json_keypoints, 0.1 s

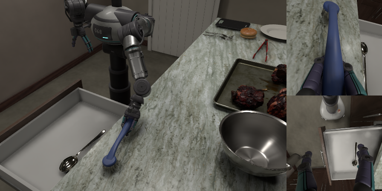R 276 11 173, 0 0 -100, 0 100 0, 83, tips 0 -50 96, 8 49 97, -8 49 97. L 501 377 23, 73 0 -68, 9 -99 9, 0, tips 0 -8 92, 8 4 94, -8 10 91. Camera 990 727 632, -70 -40 -60, -50 87 0
{"right": {"points": [275.7, 11.2, 292.5, 275.8, -40.4, 172.5, 275.7, 62.8, 172.5], "thumb": [0.0, -49.8, 96.1], "index": [7.6, 49.0, 96.9], "middle": [-7.6, 49.0, 96.9]}, "left": {"points": [413.4, 376.3, 105.1, 502.2, 366.8, 24.3, 500.4, 386.7, 22.5], "thumb": [0.0, -8.3, 91.6], "index": [7.6, 3.5, 94.5], "middle": [-7.6, 10.2, 91.2]}}

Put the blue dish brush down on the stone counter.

{"right": {"points": [275.6, 11.0, 292.5, 275.7, -40.6, 172.5, 275.6, 62.6, 172.5]}, "left": {"points": [411.8, 377.5, 100.6, 500.6, 368.2, 19.9, 498.8, 388.0, 18.1], "thumb": [0.0, -17.3, 84.6], "index": [7.6, 15.5, 87.5], "middle": [-7.6, 15.2, 87.3]}}
